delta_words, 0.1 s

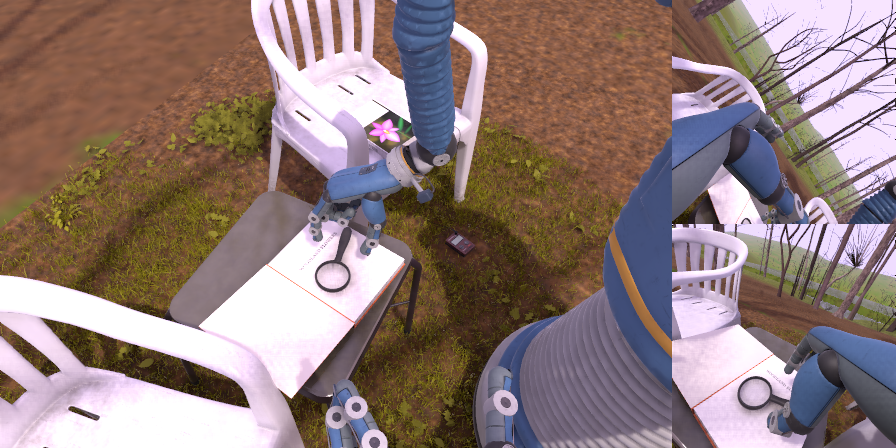R 8 937 701, -18 95 -25, -96 -11 26, 59, tips 26 15 198, 26 130 199, 11 70 119, -18 65 106. L 99 576 209, -12 -6 99, 99 3 12, 154, tips 26 17 196, 37 -167 199, 7 -168 200, -22 -169 194. Camera 1483, 0 78 62, 100 0 0

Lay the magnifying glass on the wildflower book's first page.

R right 24 up 53 away 15 tipleft 7 close 3t501503501i500501500m500500499r500500500 L right 0 tipaway 0
